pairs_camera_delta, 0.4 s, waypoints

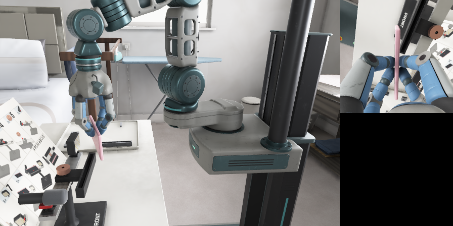R -200 40 666, -2 93 36, -95 -13 30, 11, tips 0 -14 157, 16 0 157, 0 16 157, -15 0 157. Base. Camera 533, 2 -94 -35

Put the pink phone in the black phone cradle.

position x=-4 y=+12 z=-72 rotation rx=-0.5 ry=+15.0 rz=+5.7 grip=-11 thumb thumb_x=+0 thumb_y=+13 thumb_z=-7 index index_x=-17 index_y=+0 index_z=-9 middle middle_x=+1 middle_y=-19 middle_z=-10 ring ring_x=+16 ring_y=+0 ring_z=-10 | base forward=+0 left=+0 turn_left=+0.0
